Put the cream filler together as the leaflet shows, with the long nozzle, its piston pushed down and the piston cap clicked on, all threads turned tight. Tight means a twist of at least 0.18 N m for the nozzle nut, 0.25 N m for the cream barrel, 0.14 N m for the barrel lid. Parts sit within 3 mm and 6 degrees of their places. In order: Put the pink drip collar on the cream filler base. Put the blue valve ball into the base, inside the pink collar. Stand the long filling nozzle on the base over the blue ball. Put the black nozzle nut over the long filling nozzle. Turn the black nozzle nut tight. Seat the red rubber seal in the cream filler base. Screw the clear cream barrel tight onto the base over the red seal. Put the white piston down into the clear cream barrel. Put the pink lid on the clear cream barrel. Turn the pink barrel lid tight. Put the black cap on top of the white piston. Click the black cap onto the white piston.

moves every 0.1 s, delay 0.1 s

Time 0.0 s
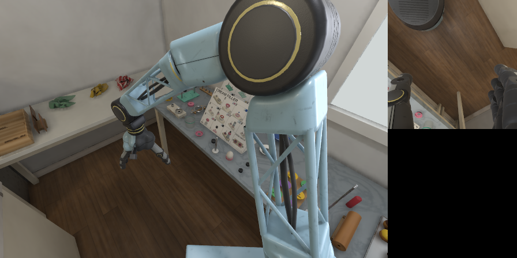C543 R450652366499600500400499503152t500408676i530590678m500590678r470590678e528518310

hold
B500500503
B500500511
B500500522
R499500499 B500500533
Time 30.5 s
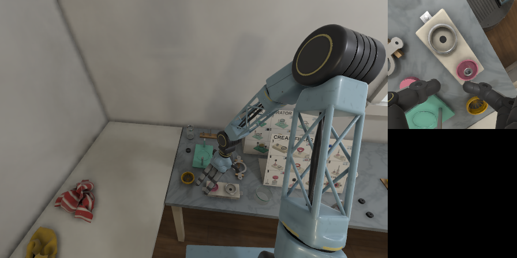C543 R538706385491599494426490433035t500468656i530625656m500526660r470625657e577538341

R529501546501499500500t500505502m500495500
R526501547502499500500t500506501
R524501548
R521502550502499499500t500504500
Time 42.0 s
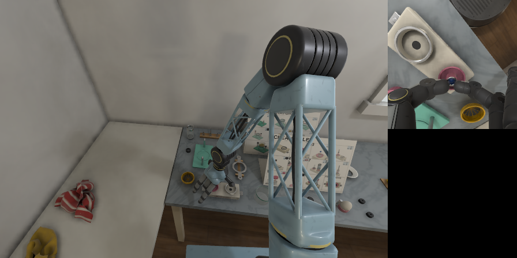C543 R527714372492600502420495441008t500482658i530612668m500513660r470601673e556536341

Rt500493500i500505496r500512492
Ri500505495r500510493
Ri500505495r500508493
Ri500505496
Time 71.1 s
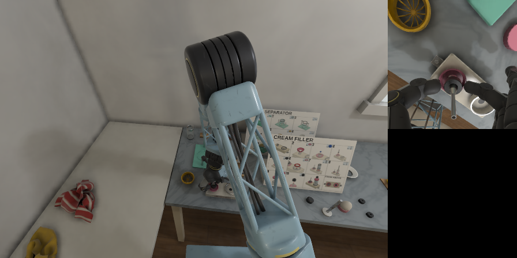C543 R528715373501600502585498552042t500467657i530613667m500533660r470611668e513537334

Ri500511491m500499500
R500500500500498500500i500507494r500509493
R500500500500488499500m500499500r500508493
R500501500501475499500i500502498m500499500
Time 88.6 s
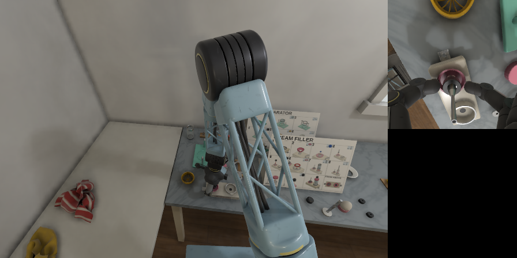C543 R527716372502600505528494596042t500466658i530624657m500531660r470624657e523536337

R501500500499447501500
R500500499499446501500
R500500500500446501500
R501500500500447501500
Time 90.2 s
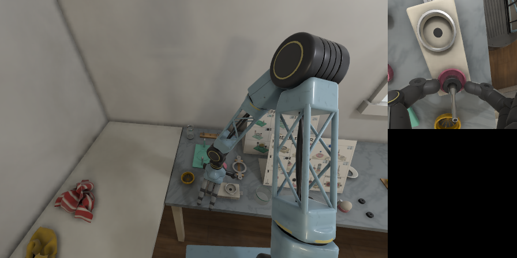C543 R527716372499600495478495403042t500466658i530624657m500531660r470624657e567542347

R500500500499462500500
R500500500500475500500
R500500500500489500500
hold
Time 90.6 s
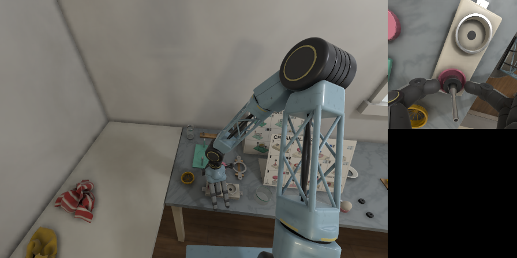C543 R527716372502600495527495404042t500466658i530624657m500531660r470624657e572545349

hold
hold
Rt500504500m500497500
Rt500506500m500495500
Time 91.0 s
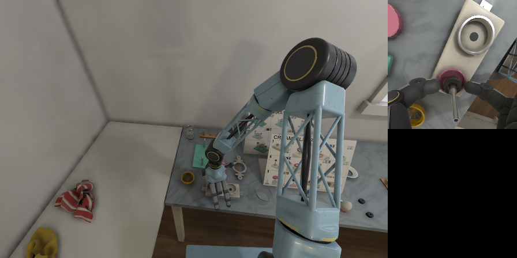C543 R527716372502600495527494404041t500467658i530624657m500531660r470624657e572545349

hold
Rt500504500m500495500
Rt500503500m500495500
Rt500498500m500499500
Rt500504497i500497503m500490496r500497503
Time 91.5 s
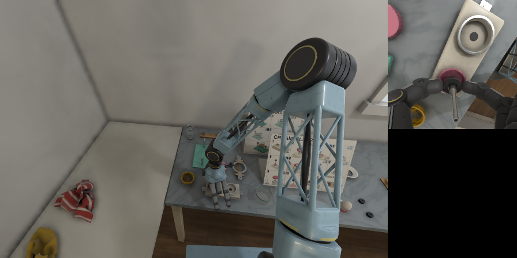C543 R527716372502600495527494404031t500472658i530624657m500526660r470624657e572545349

Rt500511494i500493506m500480490r500493506
Rt500516492i500493506m500474485
Ri500492506r500492506
R500500500500506500500t500517492i500492506m500474486r500492506
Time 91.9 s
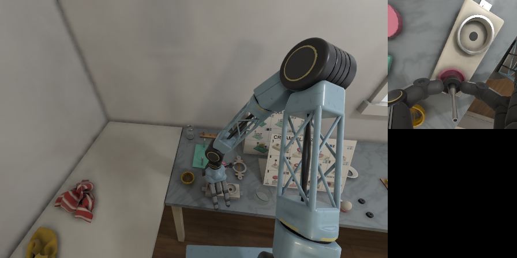C543 R527716372502600495526494404027t500473657i530618663m500523658r470618662e572545349

R500500500500518500500i500492506m500474487r500492506
R501500500500532500500i500492505r500492505
R500500500501545500500i500492505r500492505
R500501500501552500500i500493504r500492505
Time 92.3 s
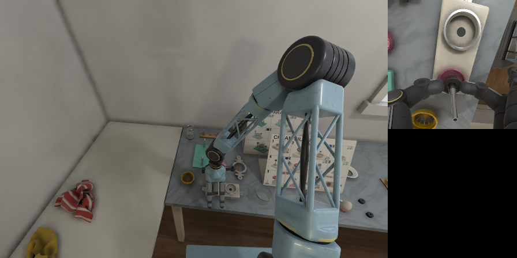C543 R527716372499600495483495402026t500473657i530607670m500523659r470607670e567542347

R500501500500554500500i500492504r500492505e474491494
R500501500500554500500r500492504
R499501500500554499500i500494503r500495502
R499501500500553499500i500494503m500475487r500497501
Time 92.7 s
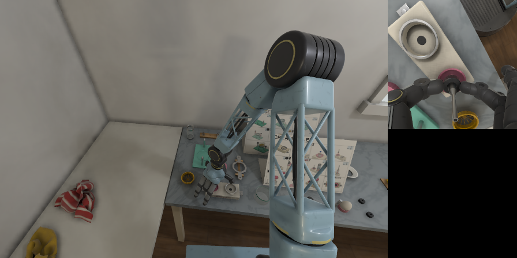C543 R527716372495600497418495443026t500473657i530600674m500523659r470598675e557539345

R499501500500553500500r500496501
R499501500500554500500
R499501500500554499500
R498501500500554499500
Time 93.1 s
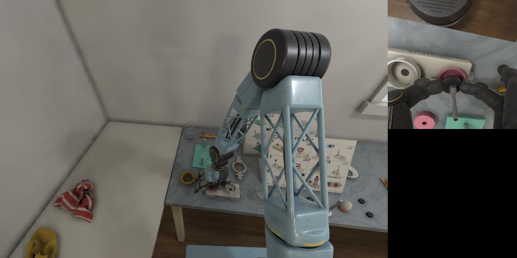C543 R527716372494600500401494509026t500473657i530595676m500523659r470594676e550537343

R498501500500554499500
R498501500500553499500
R498501500500553499500
R498501500500554499500
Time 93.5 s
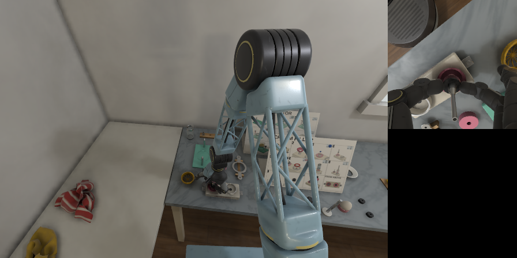C543 R528716373497600505445494583026t500473658i530595676m500523659r470594676e537536340

R498501500500554499500
R498501500500554499500
R499501500500554500500
R499501500500554500500
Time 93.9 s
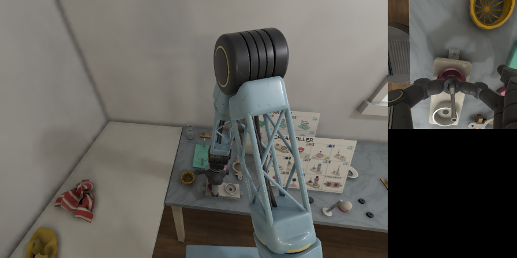C543 R528716373501600506522494597026t500473657i530595676m500523659r470594676e526536337

R500502500499554499500
R500503499499549499500e461509492
R501503498500539499500
R501503498500526500500
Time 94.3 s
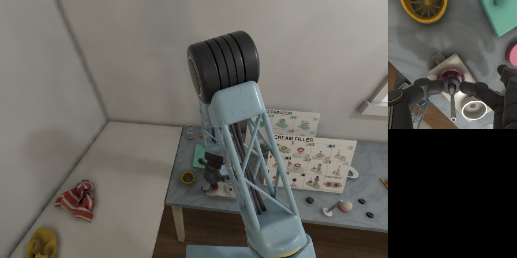C543 R528715373504600504579495561026t500474657i530595676m500523659r470594676e512538333

R501504497499513500500
hold
hold
Rt500513493m500480490
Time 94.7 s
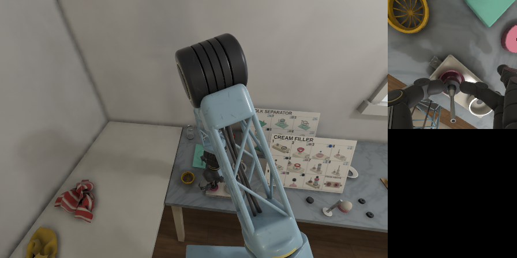C543 R528715373504600503585495552026t500474657i530595676m500523659r470594676e509538332

Rt500504498m500493497
Rt500499500m500499500
Rm500501500
R501503496500500500500t500498500
R500502497m500501500
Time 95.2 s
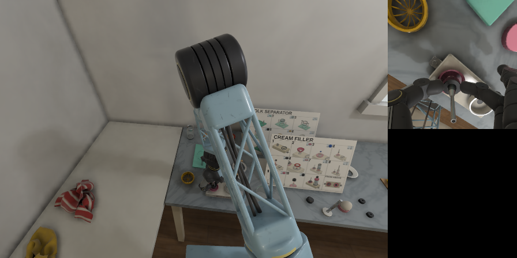C543 R528716373505600503585494552028t500472657i530595676m500524659r470595676e509539333

Rt500496500i500504498m500503500r500504499
Rt500493501i500512494m500507501r500507496
Ri500518489m500508501r500515492
Rt500497501i500518489r500525483
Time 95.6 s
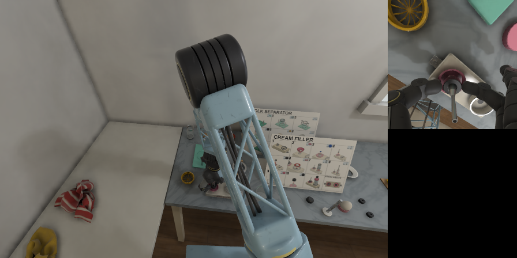C543 R528716372505600503585494552039t500467658i530605671m500530660r470602672e509539333

Ri500516489m500502500r500519488
Ri500512491m500499500r500512492
Ri500508493r500506496
hold
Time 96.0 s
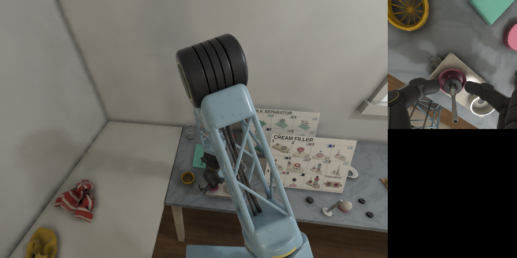C543 R528716372505600503585495552042t500466658i530621660m500532660r470622659e509539333

R500500500500498500500
R500500500500488500500r500502498
R500500500500476500500
R501499500500463500500
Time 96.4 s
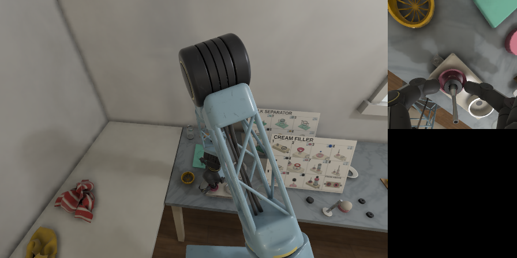C543 R528716372504600504575494566041t500466658i530624657m500531660r470623659e513538334

R501499500500453501500i500501500
R500499500500449501500
R500499500500449501500
R499500500500449500500
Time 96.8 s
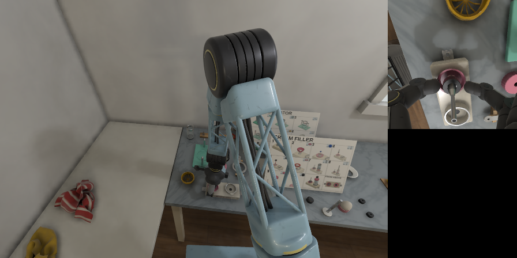C543 R527716373501600505512494599041t500466658i530625657m500531660r470623659e525536337

R500500500500449500500
R501500500499449501500
R501500500499449501500
R501500500500449501500
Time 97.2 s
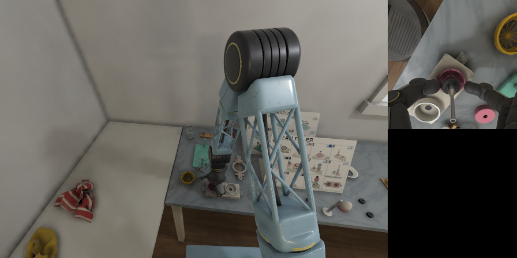C543 R527716373498600504448495585041t500466658i530625657m500531660r470623659e534535339

R500500499500449501500
R501500499500449501500
R501500500500449500500
R500500500500449500500
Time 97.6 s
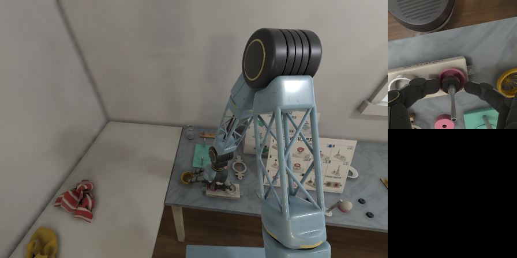C543 R527716372495600501401495516041t500466658i530625657m500531660r470623659e547536342

R500500500499450500500e522504506
R501500500499459501500
R501500500500469501500
R500500500500483500500
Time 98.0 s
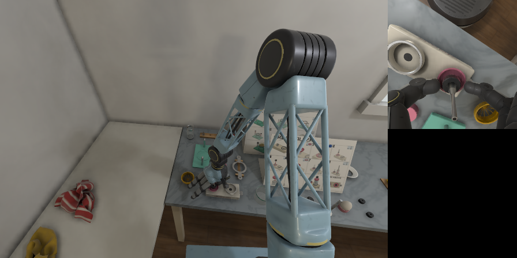C543 R527716372495600498408495460041t500466658i530625657m500531660r470623659e554538344

hold
R499500500500500500500
hold
Rt500503500m500499500r500502498
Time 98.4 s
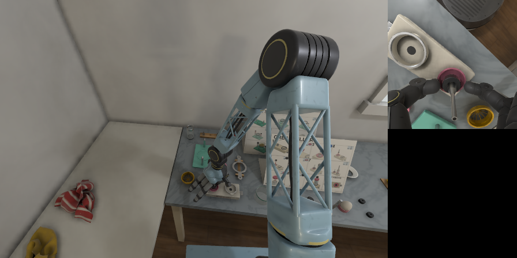C543 R527716372496600498413495451041t500466658i530625657m500531660r470623659e555538344

Rt500506500m500495500
hold
Rm500495501
Rt500498499m500495500
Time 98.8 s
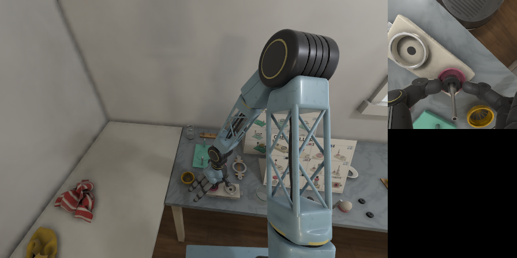C543 R527716372495600498413495451032t500471658i530625657m500526660r470622659e556538344

Rm500495500
Rt500499499m500499499
Rt500503499i500497502m500496498r500501499
Rt500505499i500493506m500494497r500496503
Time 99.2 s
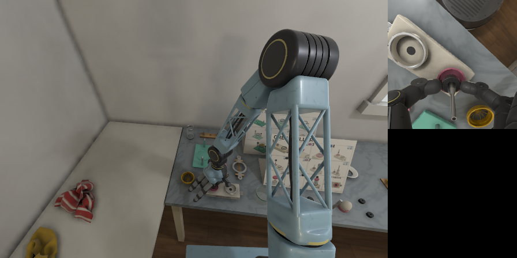C543 R527716372495600498413495451031t500469657i530624657m500524660r470622660e556538344

Rt500503499i500493506m500495498r500493506
R500500500500502500500t500504499i500492506m500495498r500493506
R500500500500512500500i500492506m500494498r500495504
R500500500500524500500i500492506r500495503
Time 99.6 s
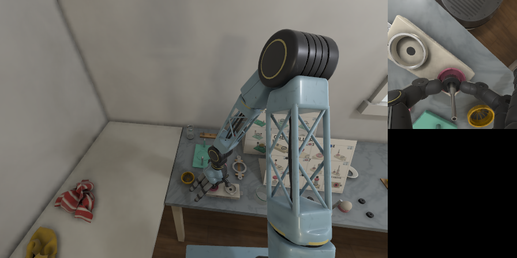C543 R527716372495600498409495458029t500471657i530615665m500523659r470613667e554538344

R500500500500537500500t500504499i500492505m500494498r500496503
R500500499500547500500t500505499i500492505m500493498r500497502
R500500500500551500500t500505498i500492505m500492497
R499501500500552499500t500506498i500492505m500491497
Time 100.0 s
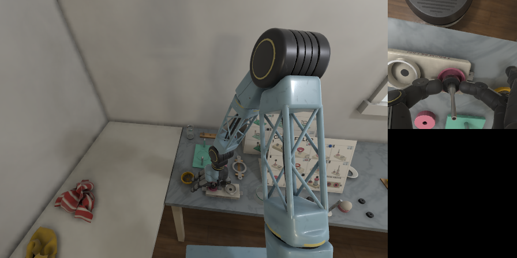C543 R527716372494600500401494510027t500471658i530606670m500522659r470608670e549537342

R500501501500552499500t500507497i500492504m500491496r500499500
R500502500500552499500i500495502
R500503501500552500500t500505499m500495499r500498501
R500503500500552500500t500503499i500502499m500497500r500498501
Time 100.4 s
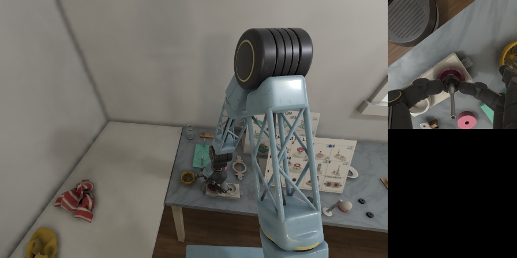C543 R527715373497600504443495582027t500472657i530598675m500522658r470606671e537535339

R500503500500552499500i500505497m500497500
R500504500500552499500i500508495r500501499
R501503500500552499500t500502500i500509495r500504497
R502503500500552499500i500508496r500505497
